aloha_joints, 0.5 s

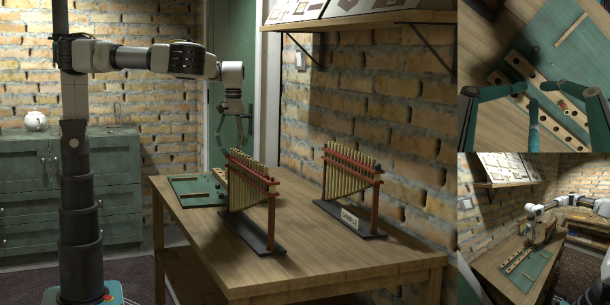R joints 90 43 -98 111 86 -83 -33, 549 -154 963, 0 0 -100, -20 98 0, 23, tips 0 -18 199, 16 9 199, -15 9 199. Torso joints 418. Base. Camera 66 -1854 1333, 26 94 -20, 96 -26 1
[1.567, 0.749, -1.706, 1.943, 1.503, -1.446, -0.569, 0.13, 0.000, -0.018, 0.199, 0.016, 0.009, 0.199, -0.015, 0.009, 0.199, 0.418, 0.000, 0.000, 0.000]

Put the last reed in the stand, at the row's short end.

[1.505, 0.499, -1.736, 1.813, 1.448, -1.396, -0.467, 0.13, 0.000, -0.018, 0.199, 0.015, 0.009, 0.199, -0.015, 0.009, 0.199, 0.414, 0.000, 0.000, 0.000]
